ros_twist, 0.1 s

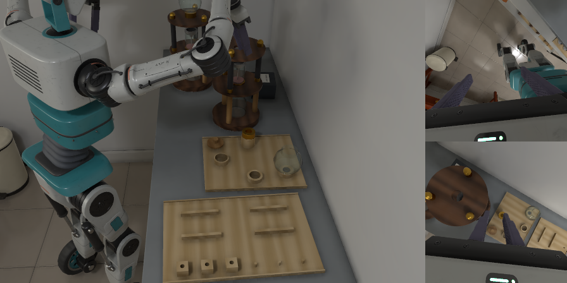R 528 -349 388, 32 -13 -94, -39 -92 0, 36. L 284 249 345, -26 0 -97, 0 -100 0, 128. Base. Camera -468 -1098 984, 58 52 -63, 67 -74 0

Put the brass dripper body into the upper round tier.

right_twist: {linear: {x: -0.045, y: -0.142, z: -0.164}, angular: {x: -0.04, y: -0.05, z: -0.28}}
right_gripper: {position: 0.072}
left_twist: {linear: {x: 0.000, y: 0.000, z: 0.000}, angular: {x: 0.00, y: 0.00, z: 0.00}}
left_gripper: {position: 0.128}
cmd_vel: {linear: {x: 0.000, y: 0.000}, angular: {z: 0.00}}
